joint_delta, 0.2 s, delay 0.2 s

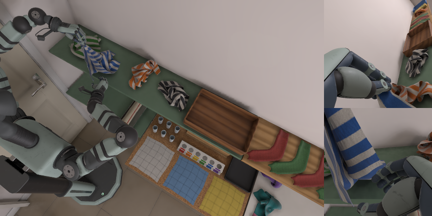R joints 128 35 73 130 41 32 35, 481 26 508, 23 82 -53, 97 -23 5, 37, tips 13 14 104, 18 64 105, 4 64 105, -11 65 102. L joints 147 34 58 72 13 -54 -48, 531 80 730, 9 -48 -87, -47 75 -47, 0, tips 13 -36 105, 18 -41 105, 2 -40 106, -10 -38 102. Torso joints 837. Base. Camera 154 -558 1431, 39 18 -91, 53 -85 6

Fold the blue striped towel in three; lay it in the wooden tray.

R522416499501593546696499t500500500i500500500m500500500r500500500 L500499501500500501501500t503468482i498518491m502511493r500500500 B500500500
